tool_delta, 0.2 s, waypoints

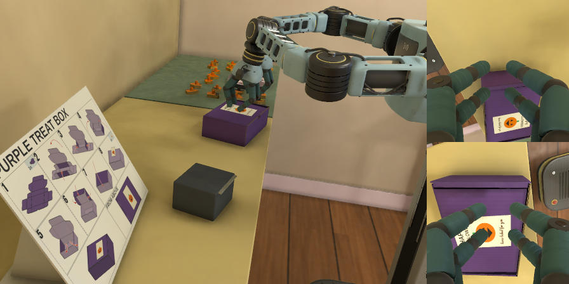R 188 417 1455, -3 100 1, 91 3 -41, 25, tips 19 -20 131, 19 21 131, -19 21 131, -19 -20 131. L 106 389 1194, -19 98 8, -89 -21 40, 17, tips 19 17 131, 19 -17 131, -19 -17 131, -19 16 131. Base. Camera 1406, 3 40 92, 100 -8 0

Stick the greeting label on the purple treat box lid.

R579508479499501500501t500500501i500501500m500501500r500499500 L499500500500500500501i500500500m500500500r500500499 B500500500
